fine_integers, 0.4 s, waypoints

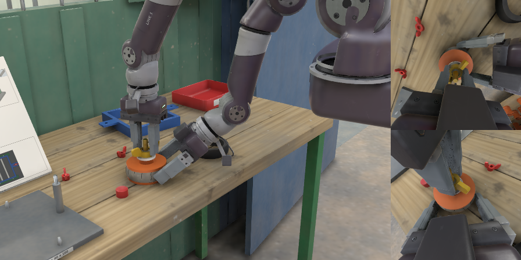R 485 111 821, 64 45 -62, 58 -82 0, 92. L 511 129 873, 1 0 -100, -98 -18 -1, 31. Base. Camera -71 905 1312, 46 -80 -38, -87 -50 -1
48466,11054,82115,-24920,-7954,-11979,9166,51104,12857,87333,-24110,20028,-49,3091,0,0,0

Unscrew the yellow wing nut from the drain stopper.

48470,11014,81773,-25035,-7987,-11885,7900,51076,12879,86853,-28910,12261,-96,2096,-1,-6,-1
